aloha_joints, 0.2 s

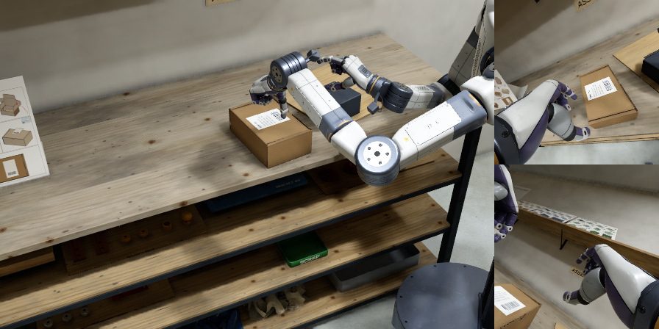R joints 14 11 -54 115 101 71 -109, 535 -57 227, 90 -23 -38, 36 -12 93, 46, tips 15 5 125, 15 88 125, 7 44 75, -10 40 66, -22 39 59. L joints 60 35 -47 88 68 -70 8, 642 135 212, -5 -17 -98, -83 55 -5, 45, tips 15 -6 124, 15 -88 125, 6 -43 74, -10 -40 66, -21 -39 60. Torso joints 779. Base. Camera 252 1529 1121, 26 -75 -61, -95 -30 -3
[1.046, 0.616, -0.819, 1.533, 1.189, -1.229, 0.138, 0.47, 0.015, -0.006, 0.124, 0.015, -0.088, 0.125, 0.006, -0.043, 0.074, -0.010, -0.040, 0.066, -0.021, -0.039, 0.060, 0.249, 0.190, -0.939, 2.000, 1.763, 1.244, -1.898, 0.47, 0.015, 0.005, 0.125, 0.015, 0.088, 0.125, 0.007, 0.044, 0.075, -0.010, 0.040, 0.066, -0.022, 0.039, 0.059, 0.779, 0.000, 0.000, 0.000]

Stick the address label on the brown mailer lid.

[1.051, 0.641, -0.811, 1.561, 1.204, -1.255, 0.140, 0.47, 0.015, -0.006, 0.124, 0.015, -0.088, 0.125, 0.006, -0.043, 0.073, -0.010, -0.040, 0.066, -0.021, -0.039, 0.060, 0.248, 0.185, -0.940, 2.006, 1.758, 1.247, -1.897, 0.47, 0.014, 0.005, 0.125, 0.015, 0.088, 0.125, 0.007, 0.044, 0.075, -0.010, 0.040, 0.066, -0.021, 0.039, 0.059, 0.779, 0.000, 0.000, 0.000]
